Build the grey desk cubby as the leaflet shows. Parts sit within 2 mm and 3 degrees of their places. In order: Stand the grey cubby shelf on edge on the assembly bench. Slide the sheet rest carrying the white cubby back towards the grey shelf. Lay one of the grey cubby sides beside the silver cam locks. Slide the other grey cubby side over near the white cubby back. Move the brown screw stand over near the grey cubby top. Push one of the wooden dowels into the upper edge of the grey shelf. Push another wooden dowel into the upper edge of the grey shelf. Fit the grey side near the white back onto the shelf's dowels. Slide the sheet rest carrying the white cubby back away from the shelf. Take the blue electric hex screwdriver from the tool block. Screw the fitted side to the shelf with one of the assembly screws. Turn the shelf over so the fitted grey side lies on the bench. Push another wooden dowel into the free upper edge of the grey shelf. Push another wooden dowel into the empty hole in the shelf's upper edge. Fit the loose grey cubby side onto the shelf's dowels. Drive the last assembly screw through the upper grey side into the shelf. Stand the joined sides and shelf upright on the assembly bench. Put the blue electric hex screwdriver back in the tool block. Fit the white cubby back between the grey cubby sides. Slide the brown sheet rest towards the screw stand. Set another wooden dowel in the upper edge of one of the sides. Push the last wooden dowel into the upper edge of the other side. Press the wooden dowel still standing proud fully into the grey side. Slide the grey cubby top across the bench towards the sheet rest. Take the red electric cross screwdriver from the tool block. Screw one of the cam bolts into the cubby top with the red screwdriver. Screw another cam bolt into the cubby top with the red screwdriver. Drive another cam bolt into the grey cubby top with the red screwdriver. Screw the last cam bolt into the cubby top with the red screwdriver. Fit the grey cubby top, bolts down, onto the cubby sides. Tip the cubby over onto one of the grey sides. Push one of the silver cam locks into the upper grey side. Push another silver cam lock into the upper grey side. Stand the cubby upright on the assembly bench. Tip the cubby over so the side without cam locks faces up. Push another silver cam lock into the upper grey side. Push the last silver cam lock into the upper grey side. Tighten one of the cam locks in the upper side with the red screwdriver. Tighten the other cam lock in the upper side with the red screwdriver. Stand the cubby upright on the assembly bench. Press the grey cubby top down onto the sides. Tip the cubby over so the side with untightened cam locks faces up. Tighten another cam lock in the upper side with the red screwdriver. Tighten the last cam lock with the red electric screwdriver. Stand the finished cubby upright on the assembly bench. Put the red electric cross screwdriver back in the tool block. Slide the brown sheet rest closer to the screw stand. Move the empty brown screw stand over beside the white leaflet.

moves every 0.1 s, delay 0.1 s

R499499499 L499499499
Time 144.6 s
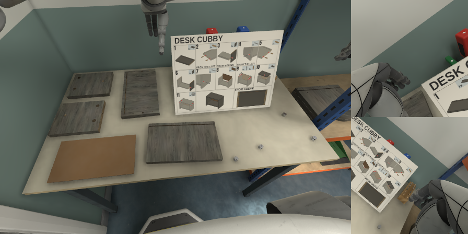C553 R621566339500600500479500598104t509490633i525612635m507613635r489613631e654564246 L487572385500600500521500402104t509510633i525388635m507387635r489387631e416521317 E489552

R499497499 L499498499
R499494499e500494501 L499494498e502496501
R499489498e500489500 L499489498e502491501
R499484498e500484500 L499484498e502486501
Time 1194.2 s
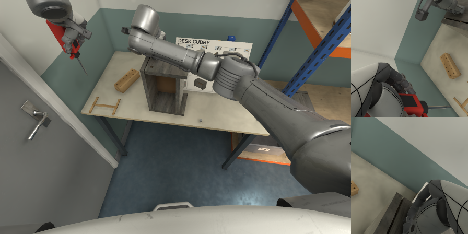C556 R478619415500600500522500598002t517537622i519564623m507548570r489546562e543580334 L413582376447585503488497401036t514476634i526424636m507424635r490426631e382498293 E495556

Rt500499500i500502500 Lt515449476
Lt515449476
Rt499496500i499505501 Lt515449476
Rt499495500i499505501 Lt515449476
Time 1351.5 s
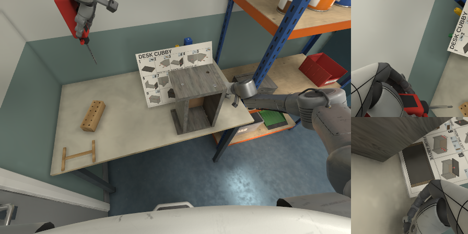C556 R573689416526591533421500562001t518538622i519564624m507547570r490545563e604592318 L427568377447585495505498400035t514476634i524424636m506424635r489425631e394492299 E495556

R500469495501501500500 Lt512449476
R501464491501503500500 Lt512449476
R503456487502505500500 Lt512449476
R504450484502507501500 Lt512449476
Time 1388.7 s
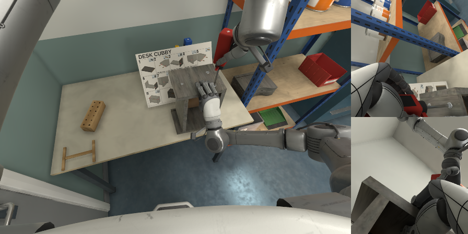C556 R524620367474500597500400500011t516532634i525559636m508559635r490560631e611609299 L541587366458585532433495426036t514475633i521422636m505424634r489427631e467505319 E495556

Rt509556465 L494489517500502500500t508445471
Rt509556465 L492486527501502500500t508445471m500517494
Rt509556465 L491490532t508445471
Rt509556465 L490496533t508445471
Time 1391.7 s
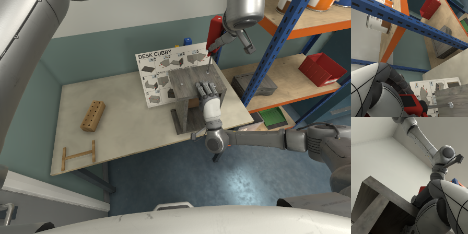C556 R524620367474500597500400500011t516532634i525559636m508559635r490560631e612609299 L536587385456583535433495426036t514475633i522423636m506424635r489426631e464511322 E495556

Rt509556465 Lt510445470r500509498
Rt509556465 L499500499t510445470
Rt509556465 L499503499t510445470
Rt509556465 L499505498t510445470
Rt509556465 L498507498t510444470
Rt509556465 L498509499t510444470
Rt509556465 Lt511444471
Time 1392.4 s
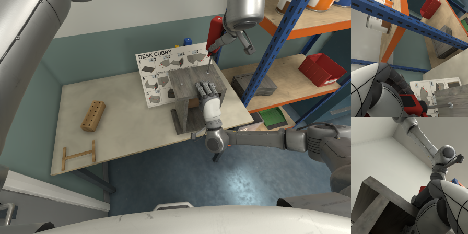C556 R524621367474500597500400500011t515532634i525559636m508559635r490560631e612609299 L536588385456583535433496426036t514475633i521423636m506424635r489426631e465512323 E495556

Rt509556465 L498510499t508445471
Rt509556465 L498511499t508445471
Rt509556465 Lt508444471
Rt509556465 Lt508445471
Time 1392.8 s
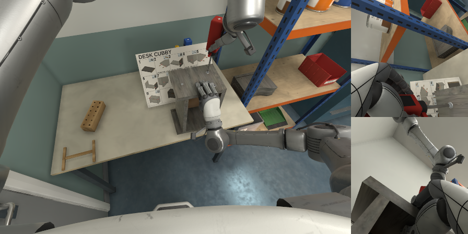C556 R524621368474500597500400500011t515532634i525559636m508559635r490560631e612609300 L537588386456582535433496425036t514475633i521422636m505424635r489427631e465512323 E495556

Rt509556465 Lt508445471
Rt509556465 Lt508445471
Rt509556465 Lt508445471
Rt509556465 Lt508445471
Rt509556465r500491496 Lt508445471
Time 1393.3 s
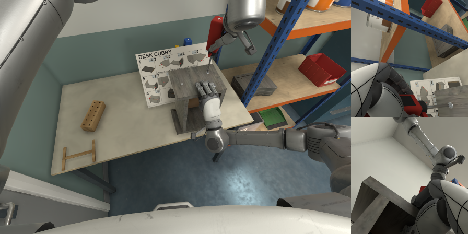C556 R524621368474500597500400500011t516532634i525559636m508559635r490560631e611609300 L537588386455582535434496425036t514475633i521422636m505424635r489427631e466512323 E495556

Rt509556465 L498511500t508445471
Rt509556465 Lt508445471
Rt509556465 Lt508445471
Rt509556465i492468481 Lt508445471
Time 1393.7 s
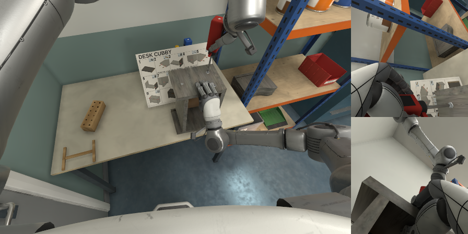C556 R524621368474500597500400500011t516532634i525559636m508559635r490560631e611609300 L537588386455582535434496425036t514475633i521422636m505424635r489427631e466512323 E495556

Rt509556465 Lt508445471
Rt509556464 Lt508445471
Rt509556464 Lt508445471
Rt509556464 Lt508445471
Rt509556464 Lt508445471
Rt509556464 Lt508445471
Rt509556464 Lt508445471
Rt509556464 Lt508445471
Rt509556464 Lt508445471
Rt509556464 Lt508445471
Rt509556464 Lt508445471
Rt509556464 L497510499t507446473i501536486m501516494
Rt509556464 L497505499t507448475i501535487r500508498
Rt509556464 L498498499t507449476m501515495
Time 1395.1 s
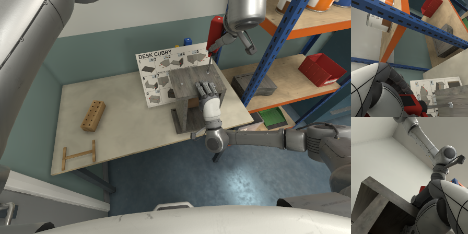C556 R524621368475500597500400500011t516532634i526559636m508559635r490560631e611609300 L537588386455582535434496425036t514475633i521422636m506424635r489427631e466512323 E495556

Rt509556464 L498491499t507450477i501534488
Rt509556465 L496483498t507450477i500533488
Rt509556465 L491476497500500499500t507450477i498532488m499514495
Rt509556465 L483475497500498499500t507449477
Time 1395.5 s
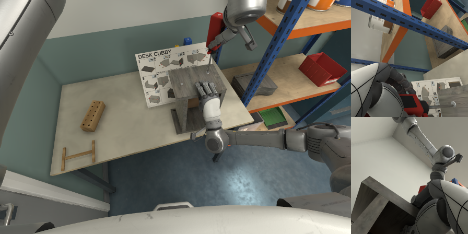C556 R524620366474500597500400500011t516532634i526559636m508560635r490560631e611609298 L536583385456583535433496426036t514476634i526424636m508425635r489426632e464510321 E495556

Rt509556464 L467482496501496499500t507449476
Rt509556464 L453490495501494500500t507450477
Rt509556464 L444493495501492500500t507450477
Rt509556464 L443494495500492499500t508450477
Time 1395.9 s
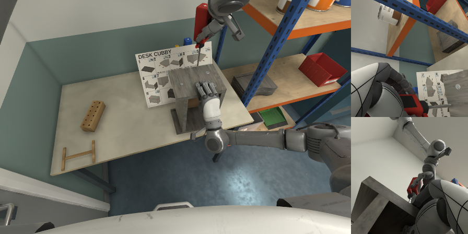C556 R524620367474500597500400500011t516532634i526559636m508559635r490560631e611609299 L521578384455583533438497422036t514476634i526424636m507425635r489426632e453503321 E495556

Rt509556464 L442494496500491499500t508450477
Rt509556464 L442494496500490500500t508450477
Rt509556464 L442494496500489501500t508450477
Rt509556464 L442495497500487501500t508450477
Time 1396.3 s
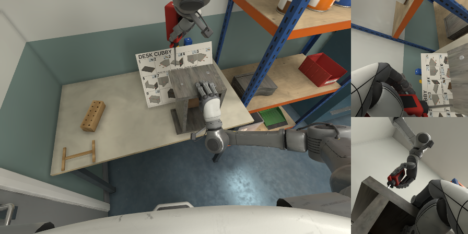C556 R524620366474500597500400500011t516532634i526559636m508559635r490560631e612609298 L498576382452583528448499415036t514476634i526424636m507425635r489426632e436497318 E495556

Rt509556464 L442496498499486501500t508450477
Rt509556464 L442496499499486501500t509450477
Rt509556464 L442495499499485502500t509450477
Rt509556465 L442495499499485502500t509450477
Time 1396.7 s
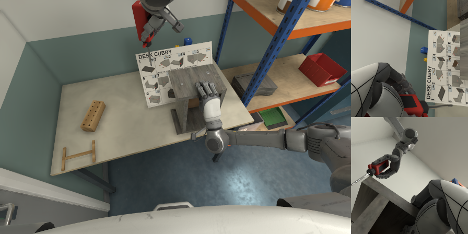C556 R524620367474500597500400500011t516532634i526559636m508559635r490560631e612609299 L474575382448583518465498406036t514476634i526424636m507425635r489426632e422495314 E495556

Rt509556465 L442495499499486501500
Rt509556464 L442495500499487500500
Rt509556464 L442494500499487500500e474500488
Rt509556464 L445494500499487501500
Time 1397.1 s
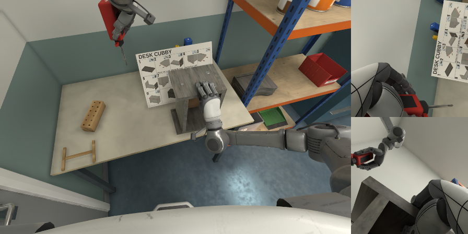C556 R524620367474500597500400500011t516532634i526559636m508559635r490560631e612609299 L451573381445583506484496401036t514476634i526424636m507425635r489426632e409494309 E495556

Rt509556465 L452493500500489501500
Rt509556465 L460494500500491500500
Rt510556464 L469496499500493500500
Rt510556464 L478497499500495501500
